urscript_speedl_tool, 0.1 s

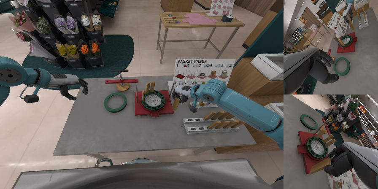R 211 494 339, 10 99 10, -59 -2 81, 11, tips 15 30 124, 24 66 126, 6 44 123. L -290 384 290, 0 100 0, -67 0 -74, 35, tips 15 -22 124, 24 -72 125, 7 -72 125. Base. Head -3 53. Camera 696, 0 80 60, 100 0 0

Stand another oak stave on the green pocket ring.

speedl(in_tool([0.019, 0.176, -0.011, 0.12, 0.05, 0.68]), a=5) # right
rq_move(255) # right
set_thumb([0.000, 0.000, 0.000]) # right
set_index([0.000, 0.000, 0.000]) # right
set_middle([0.000, 0.000, 0.000]) # right
speedl(in_tool([0.000, 0.000, 0.000, 0.00, 0.00, 0.00]), a=5) # left
rq_move(161) # left
set_thumb([0.000, 0.000, 0.000]) # left
set_index([0.000, 0.000, 0.000]) # left
set_middle([0.000, 0.000, 0.000]) # left
set_base([0.000, 0.000, 0.00])
set_head([0.00, 0.00])
